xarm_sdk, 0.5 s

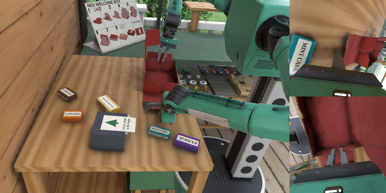R 437 -166 74, 18 21 -96, 98 -5 17, 16. L 452 255 25, 11 -62 -78, -4 -79 62, 0. Base. Camera 571 1011 605, -5 -83 -55, -100 0 8
right.set_servo_cartesian([436.6, -165.9, 73.6, 169.9, -12.6, 89.6])
right.set_gripper_position(122)
left.set_servo_cartesian([452.5, 254.8, 25.4, 141.6, -6.6, 2.2])
left.set_gripper_position(0)
base.move(0.0, 0.0, 0.0)

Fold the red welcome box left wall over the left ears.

right.set_servo_cartesian([436.5, -166.4, 65.3, 170.1, -12.4, 89.5])
right.set_gripper_position(133)
left.set_servo_cartesian([452.0, 210.3, 28.9, 134.2, -6.0, 3.0])
left.set_gripper_position(155)
